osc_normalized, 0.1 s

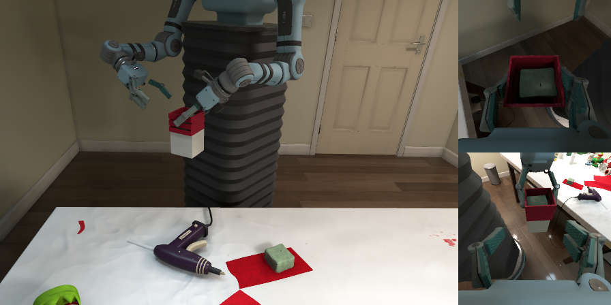R 366 -23 195, -17 82 -54, 98 21 1, 105. L 352 100 160, 21 -69 -69, -96 -29 -1, 79. Camera 987 814 485, -69 -59 -42, -66 75 5

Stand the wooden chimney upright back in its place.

[0.002, -0.014, 0.031, 0.000, 0.000, 0.000, -0.75, 0.022, 0.140, -0.001, -0.007, 0.005, 0.086, -0.17]
